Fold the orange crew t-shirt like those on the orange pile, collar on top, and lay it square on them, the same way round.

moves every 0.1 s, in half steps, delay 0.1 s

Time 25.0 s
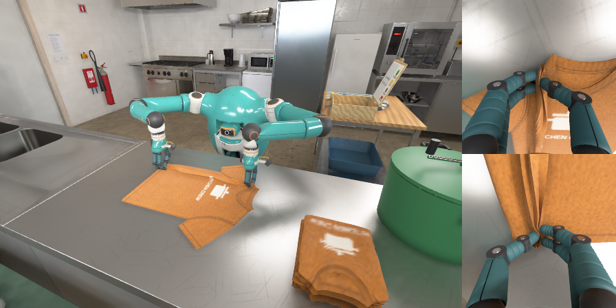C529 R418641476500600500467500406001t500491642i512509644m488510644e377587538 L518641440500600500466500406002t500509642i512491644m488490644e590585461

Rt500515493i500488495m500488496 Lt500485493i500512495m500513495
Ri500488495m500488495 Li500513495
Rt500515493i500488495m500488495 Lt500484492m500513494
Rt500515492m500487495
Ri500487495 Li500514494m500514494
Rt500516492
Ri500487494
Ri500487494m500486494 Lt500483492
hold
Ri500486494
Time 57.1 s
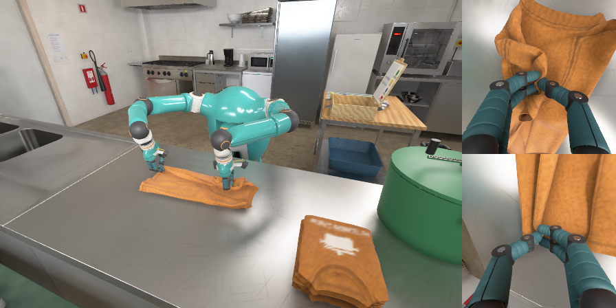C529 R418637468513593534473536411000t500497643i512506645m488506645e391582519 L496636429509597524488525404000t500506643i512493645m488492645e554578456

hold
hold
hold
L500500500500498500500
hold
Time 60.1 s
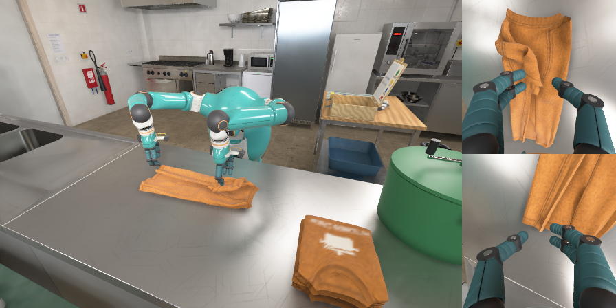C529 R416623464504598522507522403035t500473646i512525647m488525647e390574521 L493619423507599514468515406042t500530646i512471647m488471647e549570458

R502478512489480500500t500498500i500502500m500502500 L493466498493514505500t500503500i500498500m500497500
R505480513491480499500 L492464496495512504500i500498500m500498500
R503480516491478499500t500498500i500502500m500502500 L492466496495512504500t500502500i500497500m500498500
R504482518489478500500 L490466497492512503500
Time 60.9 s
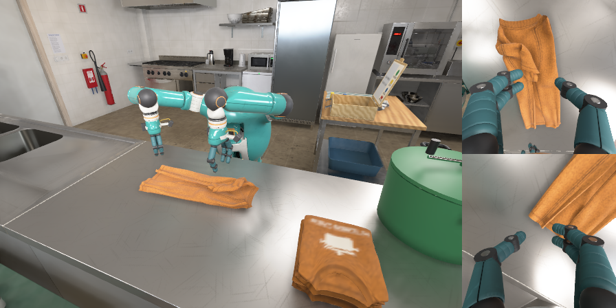C529 R418614470500600506538505408042t500470646i512529647m488529647e384570532 L489603421502600503450504414051t500535646i512466646m488467647e547563460

R503492516494486500500t500499500i500501500m500501500 L493474498496510501500t500502500
R505494513496490499500 L496482499498506501500t500501500i500499500
R501494510497492499500 L496488499498504501500
L497494499
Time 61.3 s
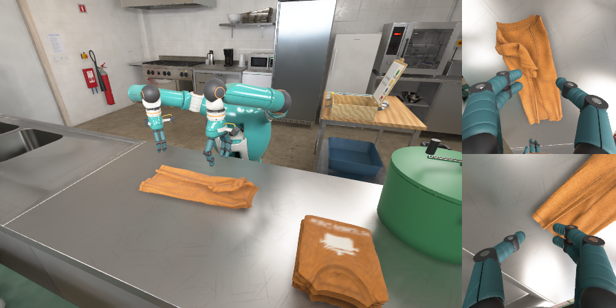C529 R418613474499600501548501412044t500469646i512530647m488530647e381569536 L487598421501600501443501418054t500536645i512465646m488465647e546561462

hold
L500500500
hold
hold
R503500503 L503500501 B501499500
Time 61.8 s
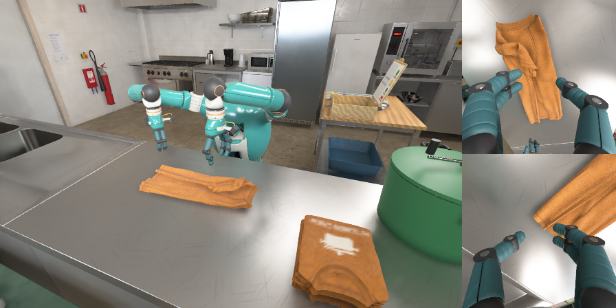C529 R419612475500600500550500413045t500469646i512530647m488530647e381569536 L487597421500600500443500418054t500536645i512465646m488465647e545560462

R506500504 L506500504 B503499500
R506500506 L506500506 B504498500
R509500507 L510502509 B506497500
R513500512 L513500512 B508496500
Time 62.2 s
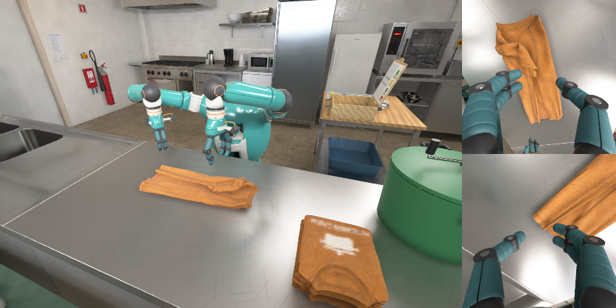C529 R419612475500600500550501413045t500469646i512530647m488530647e380569536 L487597421500600500443500418054t500536645i512465646m488465647e546560461

R515500514e498494507 L514500514 B509495500
R516500515e499488509 L516502515 B510494500
R519500519e499494504 L519500519 B512493500
R522500520 L521496518 B513493500
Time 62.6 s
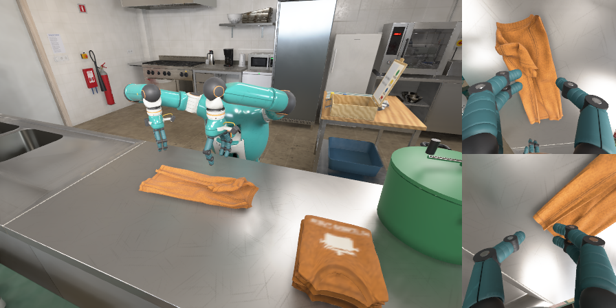C529 R419612475500600500550500413045t500469646i512530647m488530647e376568534 L487597421500600500443500418054t500536645i512465646m488465647e549560457

R522504520 L521502518 B513493500
R522500520 L522500520 B514493500
R523498522 L524500521 B514493500
R523500522 L524500521 B513493500
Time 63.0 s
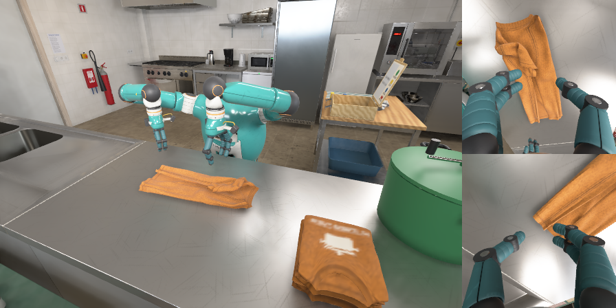C529 R419612475500600500550500413045t500469646i512530647m488530647e371567530 L487597421500600500443500418054t500536645i512465646m488465647e551559453

R522500520 L523500522e532494506 B513492501
R522498520 L520500520e528492507 B513493501
R519500519 L519500519 B512494500
R519500517 L519500517 B511494500
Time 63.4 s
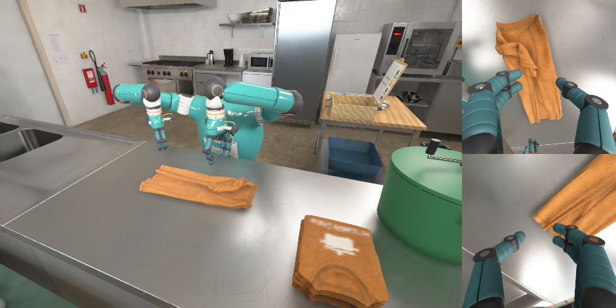C529 R419612475500600500550500413045t500469646i512530647m488530647e366567525 L487597421501600500443500418054t500536645i512465646m488465647e553558450

R518500515 L518498515501500502500 B510494500
R514500514 L514500514 B509495500
R512500511 L510500511 B507496500
R511500507 L509500507 B505497500
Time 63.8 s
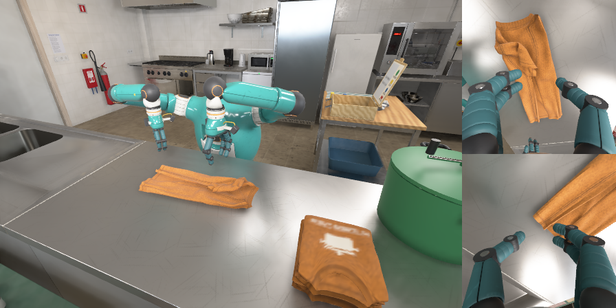C529 R418612475500600500550500413045t500469646i512530647m488530647e363566522 L487597421500600500443500418054t500536645i512465646m488465647e555558447

R506500506 L508500506 B504498500
hold
hold
hold
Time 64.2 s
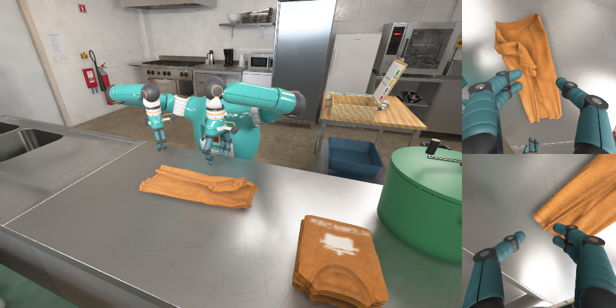C529 R418612475500600500550500413045t500469646i512530647m488530647e361566520 L487597421500600500443500418054t500536645i512465646m488465647e555558446

L498500501
R500502500500498500500 L488502502500504500500
R500504500500496500500 L474504505500506500500
R500504500500494500500 L460506508500510500500
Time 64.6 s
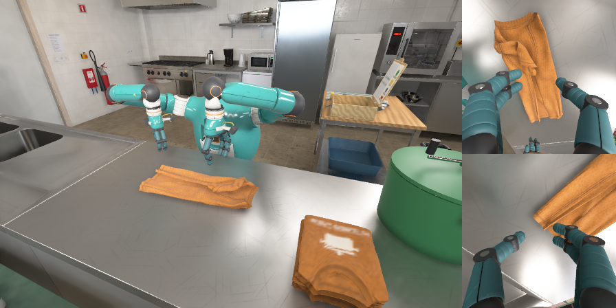C529 R419612475500600500551501414045t500469646i512530647m488530647e362566520 L485597421500600500441500419054t500536645i512465646m488465647e554559446

R500506500500494500500 L451506511500514500500t500499500i500501500m500501500
R499508498500492500500 L441508513500516500500
R499508498499490498500 L431512514500518500500
R499508498499488498500 L421514517499522498500
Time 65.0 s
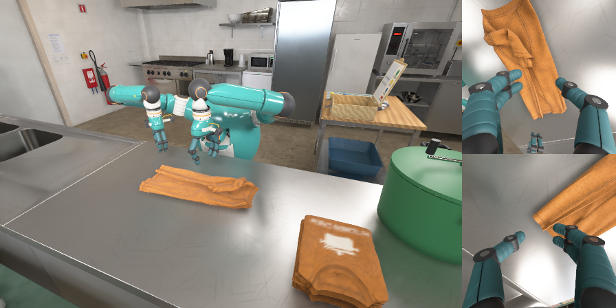C529 R419614474500600500556500417045t500469646i512530647m488530647e361567520 L474599424500600501433500426053t500536646i512465646m488466647e545559444

R500510500500486500500t500501500 L416516519499524498500
R502512499498486501500 L417516519500526500500t500499500i500501500m500501500
R502512499497486499500 L419516518500526500500
R500510500499486498500 L423518517500526500500t500496500i500503500m500503500
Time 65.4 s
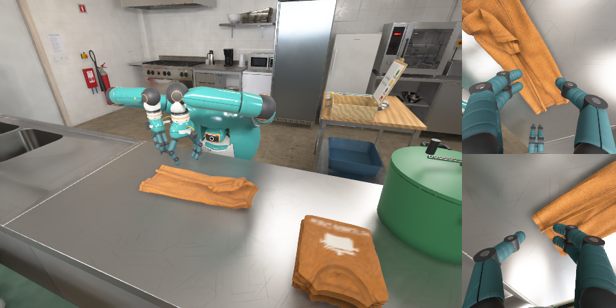C529 R419616474500600499564499423044t500469646i512530647m488530647e361568520 L456603428501600501420502440052t500535646i512466646m488466647e528560444

R499510498500486500500i500499500m500499500 L427518515498526501500t500498500i500502500m500502500
R501512497500486500500 L431520516498526501500t500496500i500503500m500503500
R501512497500486500500 L434520517500526500500t500499500i500501500m500501500
R499512498499486498500 L437520514500526500500t500501500
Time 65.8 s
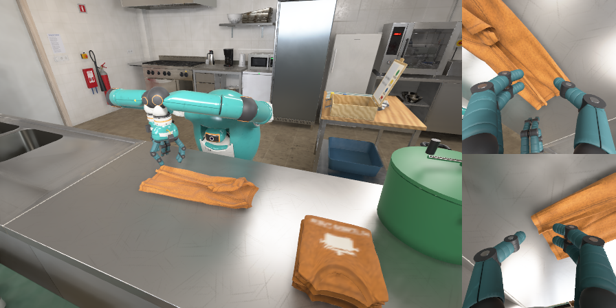C529 R419619474501600500572499431043t500469646i512530647m488530647e361570520 L440607432502600500410502457046t500532646i512468647m488468647e512563447

R500510500499486498500 L441520514500526500500t500501500
R500510500500486500500 L446522515500526500500
R502512499500486500500 L449522512500524500500t500499500m500501500
R501512497500486500500 L453522512500524500500i500501500
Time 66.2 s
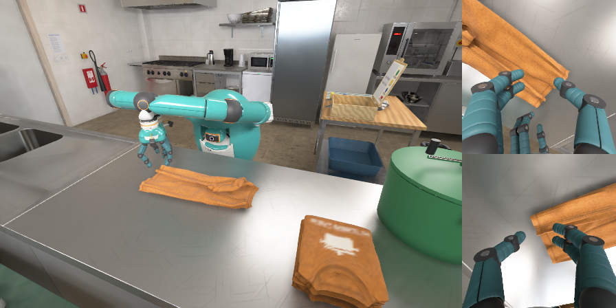C529 R419621474501600500579499439043t500469646i512529647m488529647e360572520 L427611435502600500403502475047t500533646i512468647m488469647e498566453

R499510498497488499500t500501500m500499500 L456522514498526501500
R500510500497488499500 L459524510498526501500t500496499i500503499m500503499
R500512500500486500500 L464524511500526500500t500499500i500501500m500501500
R501512497500486500500 L467526509500526500500t500496500i500502500m500503500
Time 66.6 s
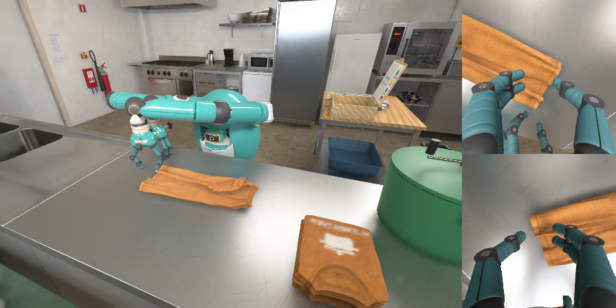C529 R419624474502600499585498447042t500470646i512529647m488529647e360573520 L417617438503600500400503495043t500530645i512470646m488470646e487570459

R501510497499486498500i500499500 L469526509500526500500t500501500i500499500m500499500
R500510500499486498500 L474526509500526500500t500501500i500501500m500501500
R500510500500486500500 L477526508499524498500t500501500
R501510497500488500500 L483524506499522498500
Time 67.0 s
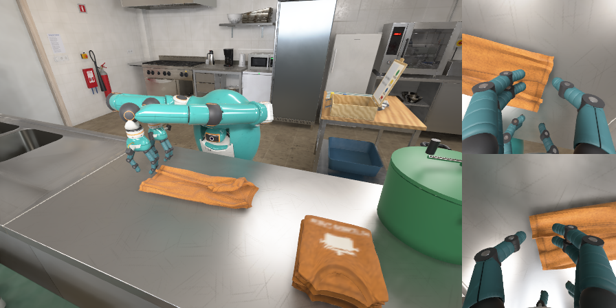C529 R419626473503600499590497457041t500470646i512529647m488529647e359575519 L411622440503600500401503515042t500530645i512470646m488471646e480574466

R499510498500490500500 L487520507500520500500i500499500
R500508500500492500500 L491518503500518500500t500496500i500502500m500502500
R502506499499492498500m500499500e501496502 L492516503500514500500t500500501i500499500m500500501
R500504500499494498500 L495512504498510501500t500497500i500503500m500503500
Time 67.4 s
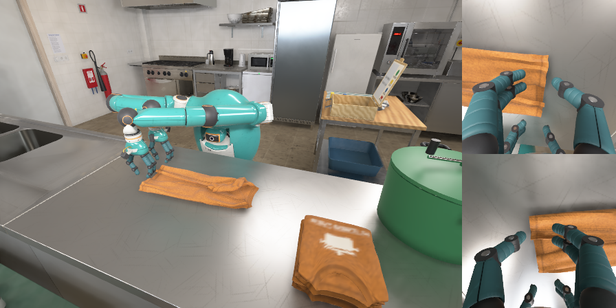C529 R419628473503600499593497464041t500470646i512529647m488529647e359577519 L409627441504600499404504529039t500528645i512471646m488472646e475577470

R500502500498496501500 L497508503498508501500t500501500i500501500m500499500
L500506500
Lm500499500
hold
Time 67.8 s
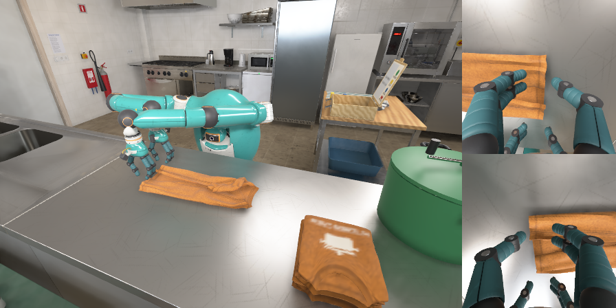C529 R419628473503600498594497466041t500470646i512529647m488528647e359576519 L408628441503600498406504534040t500529646i512472646m488472647e475578470

hold
R499518498 L499516498
R499534498499500498500 L501532496499500498500
R499536498501500496500 L501538496
R499530498 L499532498499500498500
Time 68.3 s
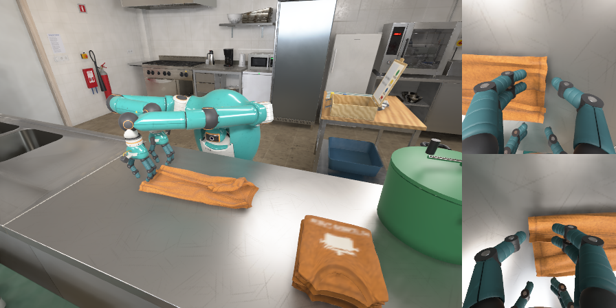C529 R419632473504600498594496466041t500470646i512529647m488528647e359578519 L408632441504600498406504534040t500529646i512472646m488472647e475580469

R500526500499500498500 L499526498
R500522500 L499520498
R500518500499500498500 L499516498499500498500
R499516498 L500516500
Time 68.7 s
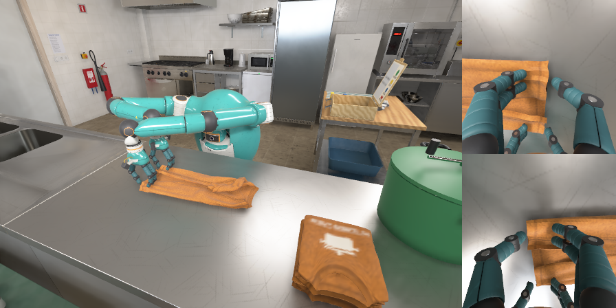C529 R419638472505600498594494466041t500470646i512529647m488528647e358581520 L408638440505600498406505534040t500529646i512472646m488472647e475583469

R499512498 L500512500
R500508500 L502508499
R500506500499500498500 L500506500
Rt500501500i500499500
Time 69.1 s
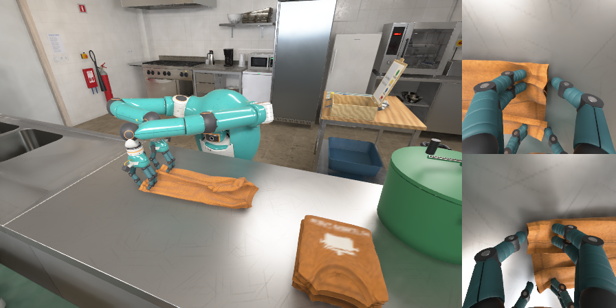C529 R419640472506600498594494466041t500470646i512528647m488528647e358582520 L408640440506600498406506534040t500529646i512472646m488472647e474584470

R500506500500500500500
Lm500499500
Rt500501500
Ri500500499
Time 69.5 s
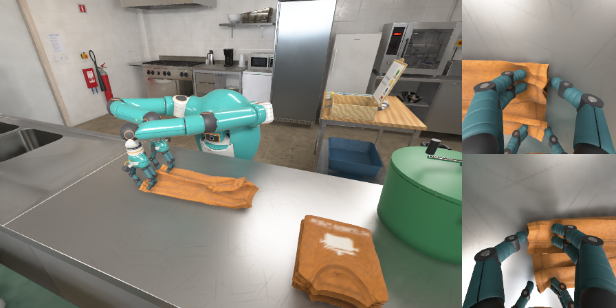C529 R419640472506600497594493466040t500470646i512528646m488528647e358582520 L408641440506600498406506534040t500529645i512472646m488472646e474585470

Rt500501499 Lm500499501
R500506500t500503499i500498499m500498499 Lt500498499i500501500m500500501
Rt500507499i500495500m500495499 Lt500494499i500504500m500504500
Rt500511498i500491499m500492498 Lt500489497i500508498m500507498
Rt500513497i500490498m500491498 Lt500488497i500509498m500509498
Rt500512497i500489498m500490498 Lt500486496i500511497m500511497
Rt500506498i500494499m500494499 Lt500493498i500507499m500507499
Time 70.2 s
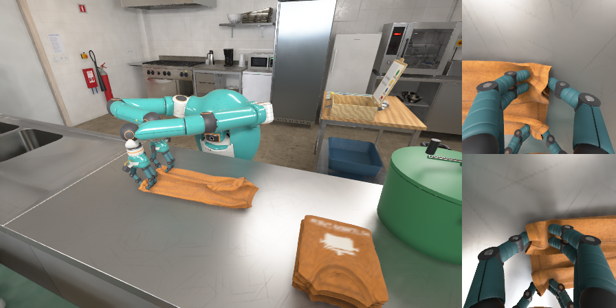C529 R419641472507600497594493466023t500481643i512521645m488521645e358583520 L408641440506600498406506534024t500519643i512479645m488478645e474585470

Rt500501500i500497500m500497500 Lt500497500
Rt500498501i500500501m500500501 Lt500501502i500501501m500501501
Rt500498502 Lt500502502i500499501m500500502
Rt500496503i500502502m500502502 Lt500504502i500497502m500498502
Rt500496502i500503502m500503502 Lt500506503i500496502m500497503
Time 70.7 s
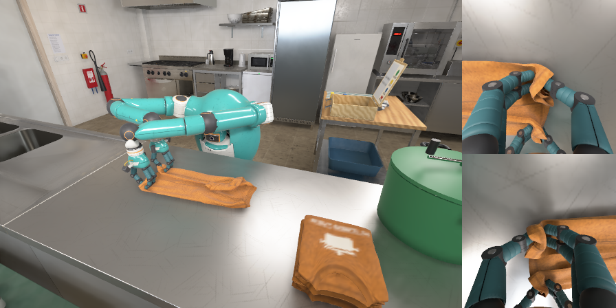C529 R419641472507600497594493466014t500485643i512516645m488516644e357583520 L408641440506600498406506534012t500514643i512485644m488484644e474585470

Rt500501500i500500501m500500501 Lm500496502
Rt500507498i500496499m500496499 Lt500501500i500499500m500498501
Rt500509497i500494499m500494499 Lt500494498i500504499m500502500
Lt500490497i500507498m500505499
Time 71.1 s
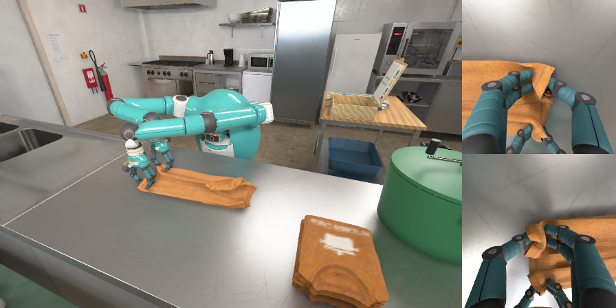C529 R419641472507600497594493466014t500484644i512516645m488516645e357582520 L408641440505600498406506534019t500519645i512482646m488484646e474585470

Rm500497500
Rt500503500i500497500m500497500 Lt500490496i500509498m500508498
Rm500498500 Lt500493497
Rt500507498i500494498m500495498 Lt500492497i500506498m500507498
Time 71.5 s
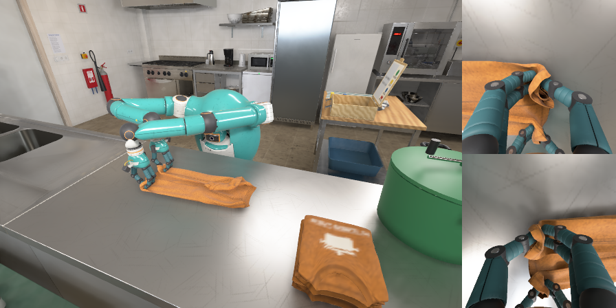C529 R419641472507600497594493466005t500489643i512512645m488512645e357583520 L408641440506600498406506534004t500510643i512489644m488488645e474585470

Rt500508497i500493498m500494498 Lt500494498i500505499
Rt500511495i500490497m500491497 Lt500490496i500508497m500509497
Rt500511495
Rt500515492i500487494m500488495 Lt500486493i500511495m500512495
Rt500517491i500486494m500487495 Lt500485492i500512495m500513495
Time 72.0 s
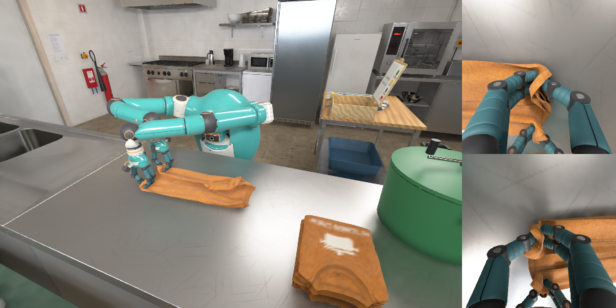C529 R419641472507600497594493466002t500491643i512510645m488510644e357582520 L408641440506600498406506534000t500508642i512491644m488490644e474585470

Lt500485492
Rm500487495 Li500513495m500513495
Lt500485492m500514495
hold
Rt500517491
Rm500486494 Lt500484491m500514494
Li500513494
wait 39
R500498500 L500498500
R502490499 L502492499
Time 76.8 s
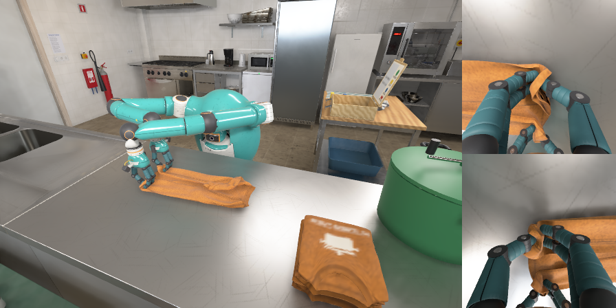C529 R419641472507600497594493466001t500492643i512509645m488509645e357582520 L408640440506600498406506534000t500507642i512492645m488490645e474585470

R506482498 L504484499
R508478499501500502500 L508476497501500502500
R509472497i500487494 L509472497
R511468496 L511470496
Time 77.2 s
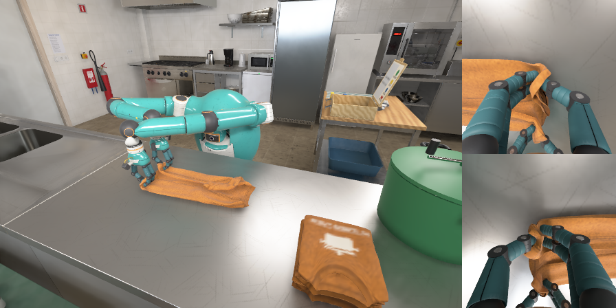C529 R420637472506600498594494466000t500492643i512509645m488509645e358581519 L409637440505600498406506534000t500507642i512492645m488491645e476582468

R513466495501500502500 L513464495501500502500
R517462494 L515460495
R521460495501500502500 L521460495503500501500
R523456494501500502500e522474477 L523458494503500503500
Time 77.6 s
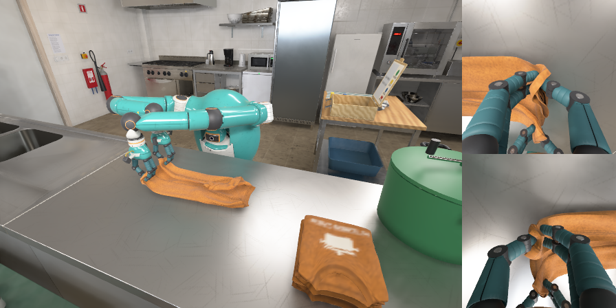C529 R423630471505600498594495466000t500492643i512509645m488509645e361578516 L412629439504600498406504534000t500507642i512492645m488491645e480577464

R527456493e525468476 L526456491
R530456489501500502500e530474470 L531454491501498502500
R535456490501500504500e531478468 L535456490501498502500
R538458489e535476466 L538458487501500504500
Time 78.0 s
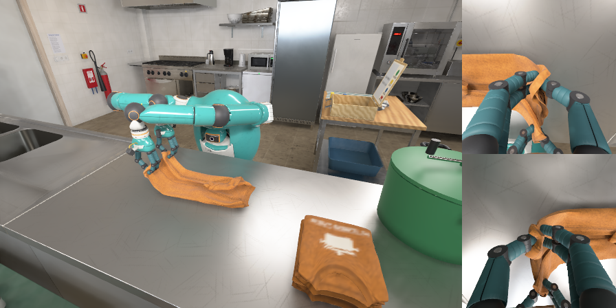C529 R429620469503600498594496466000t500492643i512509645m488509645e366572511 L418620437502600499406502533000t500507642i512492645m488491645e488572458

R540462488501500502500 L540464488
R540466488503498503500 L542468487503500501500
R541468485 L542466487503500501500
R544470486501500502500 L544468486501500504500
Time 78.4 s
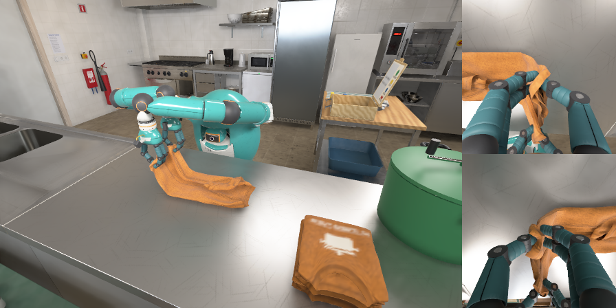C529 R438611467501600500594499467000t500492643i512509645m488509645e374567503 L427611435500600500406500533000t500507642i512492645m488491645e498567453

R546474486 L546472486
R548476485501500502500 L548476485503500501500
R546480486501500504500 L548480485503500501500
R548482485 L547482483501500504500
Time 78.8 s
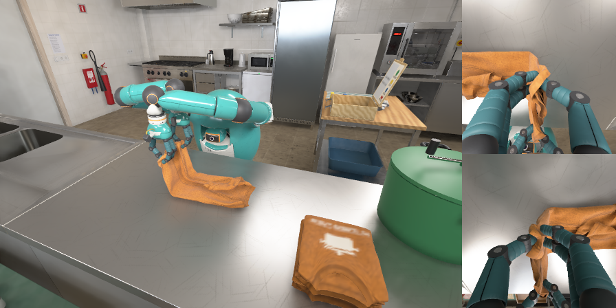C529 R448605463500600500594500467000t500492643i512509645m488509645e384563497 L437605431498600501406498533000t500507642i512492645m488491645e508564448

R550484484499500503500 L549486483e551486488
R550488484 L550488484501498502500e554490489
R550492484501500502500 L550490484
R550494484501500502500 L552496484503500501500
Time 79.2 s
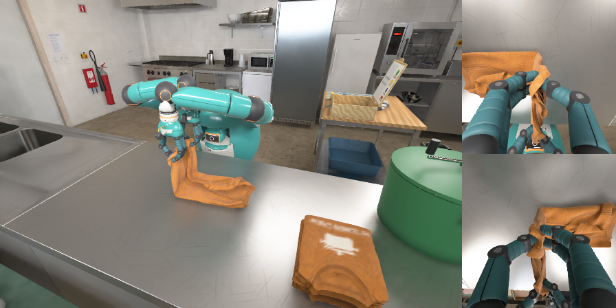C529 R458601460498600501594502467000t500492643i512509644m488509645e395560491 L447601428496600501406496533000t500507642i512492645m488491645e520562445

R552496484501500502500 L552496484503500503500
R552500484501500502500e555486487 L552498484
R552502484e557490486 L552502484501500502500
R550504484499498503500 L550504484501500504500
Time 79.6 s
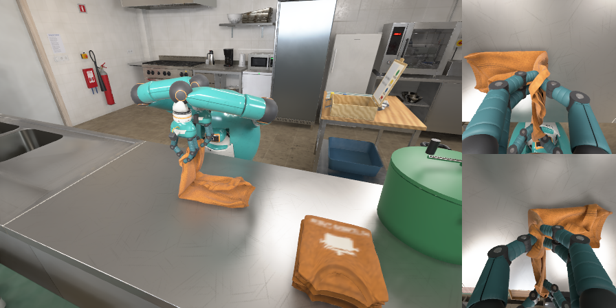C529 R470601456496600502594504467000t500492643i512509644m488509645e407558487 L459600424494600502406494532000t500507642i512492645m488491645e531563443

R550508484 L550506484
R550510484501500502500 L550510484501500502500
R548512487501500502500 L550512484501500502500
R547516488501500502500 L548516485503500501500
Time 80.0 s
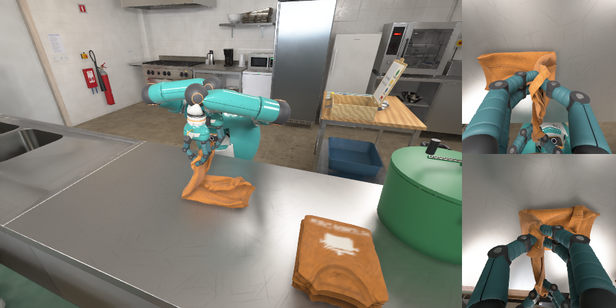C529 R481602452494600502594506468000t500492643i512508644m488509645e419559484 L470602421492600503406491532000t500507642i512492644m488491645e542565442

R546520486501500502500 L546518486503500503500
R545522484499500503500 L545522484
R544524486499500503500 L543524485501500502500
R542526487501500502500 L542528487501500502500
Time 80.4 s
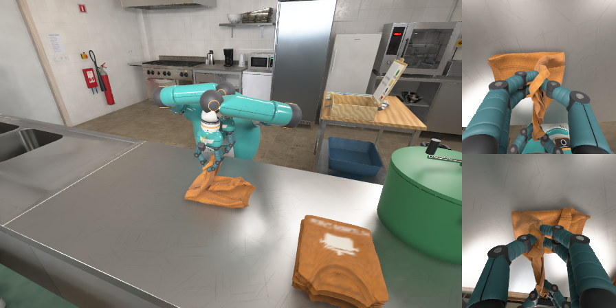C529 R491606449492600503594508468000t500492643i512508644m488509645e431561483 L480606417490599504406489532000t500507642i512492644m488491645e553568442

R540530488501500502500e553510500 L542530487501500504500
R538532489 L540532488
R536534489501500502500 L536534489501500502500
R533538491 L533538491501500502500
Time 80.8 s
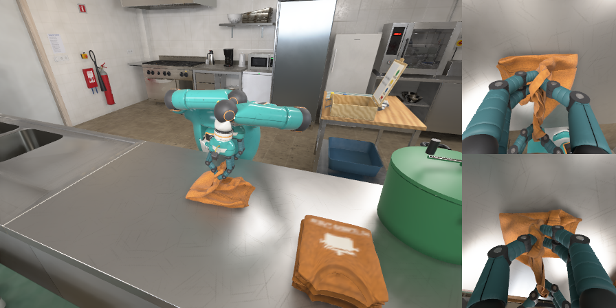C529 R500612447491599503594510468000t500492643i512508644m488509645e442564483 L489612414488599505406487532000t500507642i512492644m488491645e562572443

R529538492499500503500 L530538489
R526538491499498503500 L528536490501498502500
R523536492 L523534492e527508510
R520534495501500502500 L519534493499500503500
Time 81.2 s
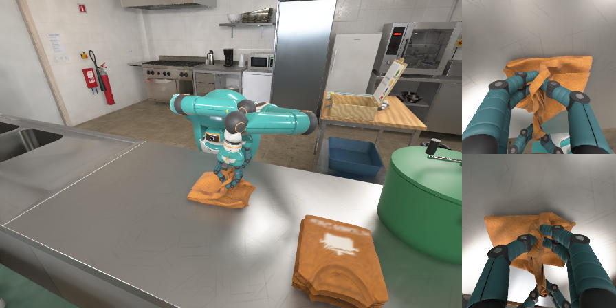C529 R506621444489599504594512469000t500492643i512508644m488509645e451569483 L496621412486599505406485531000t500507642i512492644m488491645e568576445

R515530495 L514530497
R511526496 L514528497501500502500
R510524499 L509524497
R508520497500500500500 L508522497501500502500
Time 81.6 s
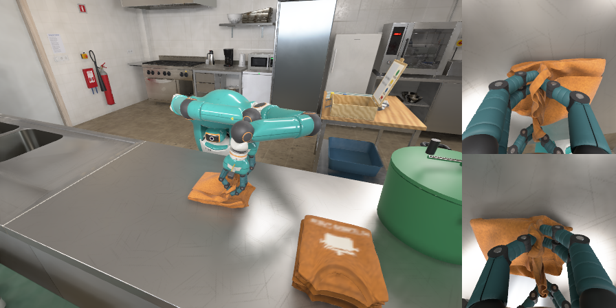C529 R510628443488599504594513469000t500492643i512508644m488509645e456574484 L499627411485599505406484531000t500507642i512492644m488491645e572578446

R506518498501500502500 L506518498
R504514499 L504512499
R502506499 L502506499
L502502499
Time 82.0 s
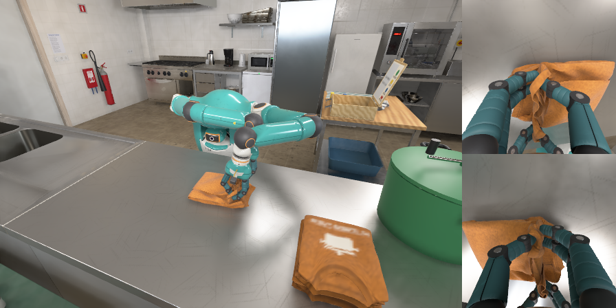C529 R511632443487599505594514469000t500492643i512508644m488509645e459577484 L501631411484599505407483531000t500507642i512492644m488491645e574579446

hold
hold
hold
E509502
E533506
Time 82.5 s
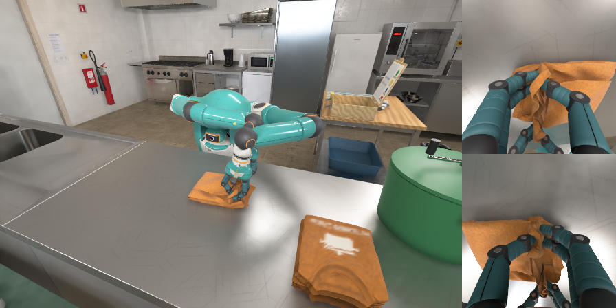C529 R511632443487599504594514469000t500492643i512508644m488509645e459577484 L501632411484599505407483531000t500507642i512492644m488491645e574580446

E563512
E584517
E585517
E564513
